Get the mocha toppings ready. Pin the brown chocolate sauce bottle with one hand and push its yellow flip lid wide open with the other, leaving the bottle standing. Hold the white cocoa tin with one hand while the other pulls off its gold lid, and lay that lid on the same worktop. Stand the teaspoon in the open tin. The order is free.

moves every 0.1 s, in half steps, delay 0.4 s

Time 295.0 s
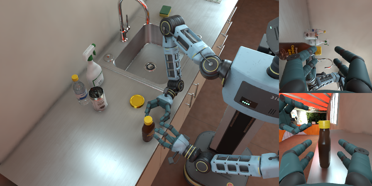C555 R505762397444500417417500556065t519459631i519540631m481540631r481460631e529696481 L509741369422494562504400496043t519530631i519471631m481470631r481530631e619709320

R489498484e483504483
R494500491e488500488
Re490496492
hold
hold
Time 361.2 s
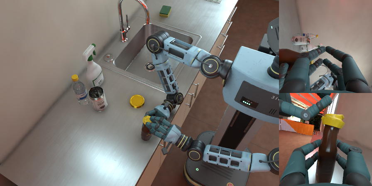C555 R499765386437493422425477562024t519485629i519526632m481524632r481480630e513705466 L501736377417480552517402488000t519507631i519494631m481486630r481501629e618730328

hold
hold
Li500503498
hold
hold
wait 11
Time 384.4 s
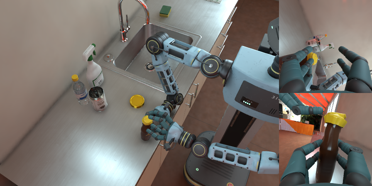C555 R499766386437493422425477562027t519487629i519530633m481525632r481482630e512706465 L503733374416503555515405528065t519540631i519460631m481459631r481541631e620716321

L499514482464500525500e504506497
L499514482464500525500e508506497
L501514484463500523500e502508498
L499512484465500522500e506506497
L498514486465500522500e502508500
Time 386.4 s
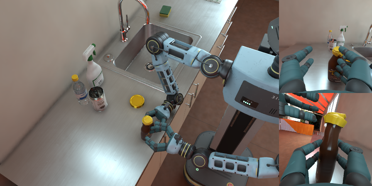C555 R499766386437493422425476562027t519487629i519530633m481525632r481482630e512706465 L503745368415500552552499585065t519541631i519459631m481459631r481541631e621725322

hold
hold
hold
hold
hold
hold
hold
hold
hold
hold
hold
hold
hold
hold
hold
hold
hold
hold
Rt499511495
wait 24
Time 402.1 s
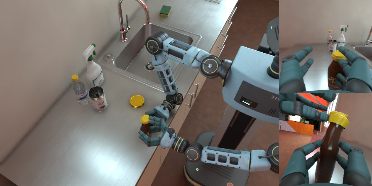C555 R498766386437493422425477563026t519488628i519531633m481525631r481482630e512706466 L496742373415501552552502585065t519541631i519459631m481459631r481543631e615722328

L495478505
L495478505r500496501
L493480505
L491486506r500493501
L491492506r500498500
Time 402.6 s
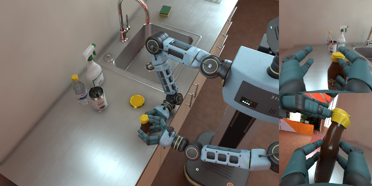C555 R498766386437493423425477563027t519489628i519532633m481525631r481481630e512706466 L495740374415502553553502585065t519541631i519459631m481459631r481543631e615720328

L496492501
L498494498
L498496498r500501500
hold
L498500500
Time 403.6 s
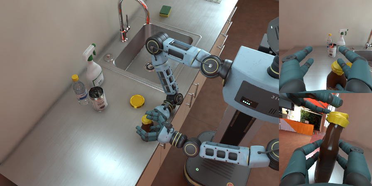C555 R499766386437493423426476563027t519488628i519532633m481525631r481480630e512707465 L494735376415500552552500585065t519541631i519459631m481459631r481541631e613718330

L499502496
hold
hold
hold
hold
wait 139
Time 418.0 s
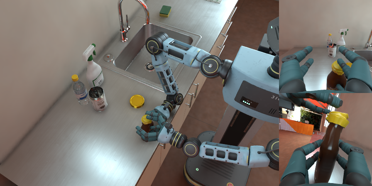C555 R499766386437493423426476563027t519488628i519531633m481524631r481480630e512707465 L494736375415500552552500585065t519541631i519459631m481459631r481541631e613718330

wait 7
L507500495
L514498489
L529498481
L540496473
R502510500 L545494470
R502506500 L546496474
R502500500502496498500 L540500485500502500500
R504496501502492498500m500469487e505482503 L534504498500504500500
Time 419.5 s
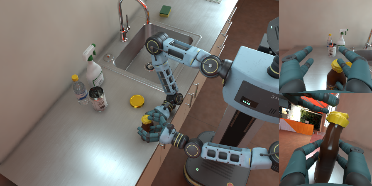C555 R498766386437493423426476562027t519488628i519532633m481524631r481480630e512707465 L496735374415500552552500585065t519541631i519459631m481459631r481541631e615719327

R505494505502486500500 L528508509500506500500
R505496507502478500500r500527488 L524510518500506500500
R506500509502470500500 L520512523500506500500
R506504513502464500500 L519512525500506500500
R508508513502460500500 L518512523500506500500
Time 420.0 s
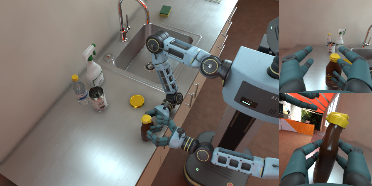C555 R498765386439494421424477561026t519488628i519530633m481523631r481479631e513705466 L505735370415500552552500585065t519541631i519459631m481459631r481541631e624720318

R508508513502460500500 L521512525500506500500
R506508513502460500500 L521512525500506500500
R507508515502460500500 L519512525
R507510515502460502500 L519510525500506500500
R507510515502458502500 L519510525
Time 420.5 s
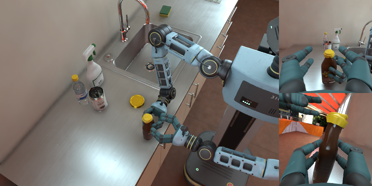C555 R500763387457494410413477543026t519487629i519529633m481523631r481479631e516698470 L510737374417500556556500583065t519541631i519459631m481459631r481541631e625722317

R506508513502458500500 L516510524500506500500
R506508513502460500500 L512512522
R506508513500460500500 L503512520500504500500
R504510513502460500500 L497510517
R504510513502460500500 L492508514
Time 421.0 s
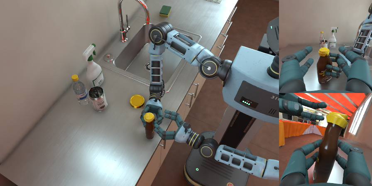C555 R501763389487494401404477514026t519487629i519529633m481523631r481479631e517695469 L514740380419501559559500581065t519541631i519459631m481459631r481541631e627725317

R504510513502460502500 L492508510
R506508511500460502500 L493506507
R506508511500460502500 L495504505
R506508511500460500500
R504508511502460500500
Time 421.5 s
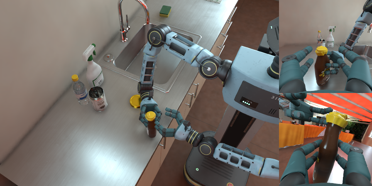C555 R503764392517494402404478485026t519487629i519529633m481523631r481479631e514697467 L514742384421500561561500579065t519541631i519459631m481459631r481541631e625727318

R504508509502462500500 L502500502
R506510509500464502500
R505512507500470502500
R503516508500476502500
R503518506
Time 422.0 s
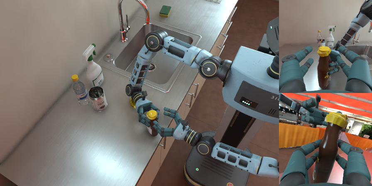C555 R504764394546493411413477457026t519487629i519529633m481523631r481479631e511701464 L513743385421500561561500579065t519541631i519459631m481459631r481541631e624727320

R505522503500492500500
R505520503
R503518504
R503516504
hold
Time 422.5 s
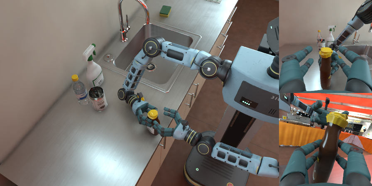C555 R504765395563494423424477439026t519487629i519529633m481523631r481479631e509707460 L513744385421501561561500579065t519541631i519459631m481459631r481541631e624727320

hold
hold
hold
L500498502
hold
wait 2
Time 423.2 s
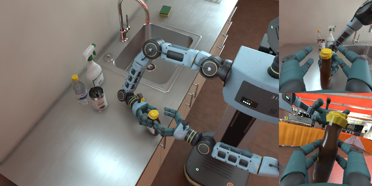C555 R505766395564493424425476439027t519487629i519530633m481523631r481479631e508708459 L513743385421500561561500579065t519541631i519459631m481459631r481541631e624727320

hold
hold
hold
hold
hold
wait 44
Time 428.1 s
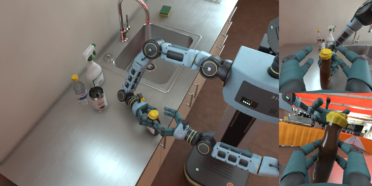C555 R505766395564493424425477439027t519487629i519530633m481521630r481479631e508708459 L513743385421500561561500579065t519541631i519459631m481459631r481541631e624727320

hold
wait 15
Lt500499500i500501500m500501500r500499500
L494502503504500499500t500496500i500507500m500507500r500494500
L489502506506500497500t500481497i500528495m500528495r500472495
L482504511511500492500t500495499i500508499m500508499r500492499
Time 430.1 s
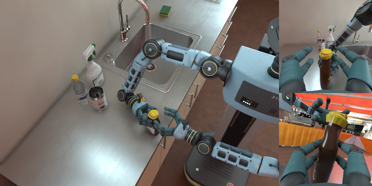C555 R505766395564493424425477438027t519487629i519529633m481521631r481479630e508708459 L513743385421500561561500579065t519541631i519459631m481459631r481541631e624727320

L476502516512500490500t500481496i500526493m500526493r500474493
L473502519512500490500t500504501i500492501m500493501r500507501
L473502517511500492500t500497502i500501502m500501502r500498502
L478502514t500492502i500499503m500499503r500500503
L486500511504500497500t500489500i500509501m500509501r500491501
L491500508t500496499i500505499m500505499r500493499
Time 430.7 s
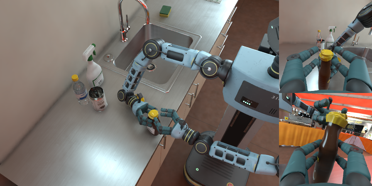C555 R505766395564493424425477438027t519487629i519529633m481521631r481479630e508708459 L510744387421500561561493579035t519528630i519477629m481476629r481524629e621727323

Lt500485493i500525489m500527489r500470488
Lt500472485i500541473m500545472r500452470
Lt500466477i500546459m500553455r500445453
Lt500475483i500533470m500548458r500448456
Lt500477486i500529476m500542466r500458467
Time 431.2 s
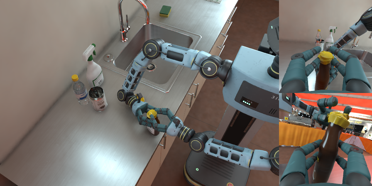C555 R504766395564492424425477439026t519487628i519530633m481521631r481479630e508708459 L506744390421500562561487578019t519518631i519482631m481478631r481524632e617725327

Lt500507505i500487507m500493503r500507503
Lt500499501i500503501m500511496r500488495
Lt500507504i500490506m500497502r500502501
Lt500496498i500505498m500513495r500486495
Lt500504502i500490504m500500501r500500502
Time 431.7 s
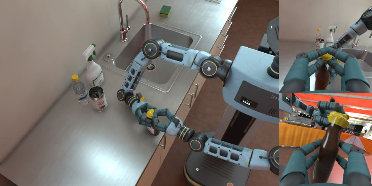C555 R504765395564492424424477439028t520487628i519532633m481523631r481478631e508708459 L506745390421501562561487578000t519507626i519499624m481490628r481512629e617725327

L497492505
Lm500499501
Lm500501501r500500502
L496496503m500502500r500498501
Lm500503500r500497501
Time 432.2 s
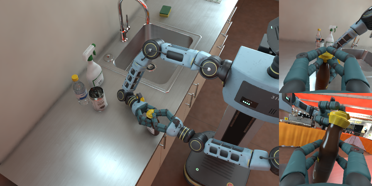C555 R504766395564492424424477439027t520488628i519531633m481522631r481478631e508708459 L506745390421501561561487578000t519510629i519494628m481486630r481514629e617725327

Lm500504499r500496500
Lm500505499
Lm500506498r500496499
hold
Lm500506498r500496499
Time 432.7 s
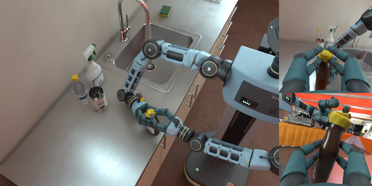C555 R504766395564493424424477439027t519488627i519531633m481521630r481479631e508708459 L506745390421501562561487578012t519514631i519486631m481482632r481517632e617725327

Lm500506498
Lm500507497r500496499
hold
Lm500507497
Lm500507497r500496498
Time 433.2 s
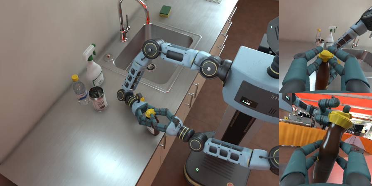C555 R504766395564493424425477439026t519489627i519531633m481521630r481479631e508708459 L506744390421501562561487578012t519514631i519486631m481483632r481515632e617725327

hold
Lm500507498
Rm500473489
Lr500494498
Lr500493498
Lr500492498
Lr500492498
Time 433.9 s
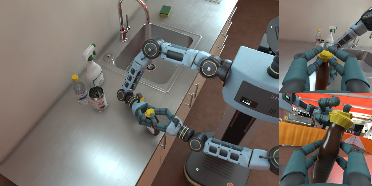C555 R504766395564493424425476439026t519489627i519531633m481521630r481479631e508708459 L506744390421500562561487578012t519514631i519486631m481485631r481517631e617725327

Lr500491498
hold
Lr500490498
hold
Lr500490497
Lm500507497r500490497
Lr500490497
hold
Lr500489497
Lm500508497
